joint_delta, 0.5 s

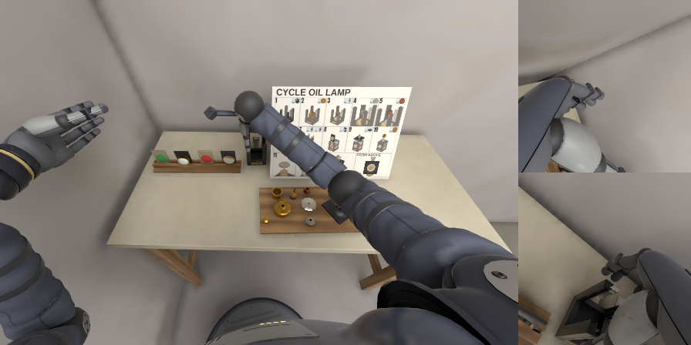R joints 52 13 -43 85 14 -93 48, 651 -98 100, 0 -2 -100, 98 -19 0, 87, tips 15 -4 124, 24 98 126, 6 98 125, -10 40 66, -22 39 60. L joints 22 22 10 141 37 -83 114, 509 209 356, 61 -79 2, -74 -57 37, 96, tips 15 12 123, 21 -106 124, 4 -106 125, -13 -107 122, -28 -104 102. Torso joints 703. Camera 124 -17 569, 61 -14 -78, -22 -97 0

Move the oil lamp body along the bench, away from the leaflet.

R490501497495495513503494t500505500i500497500m500496500r499500500l501500500
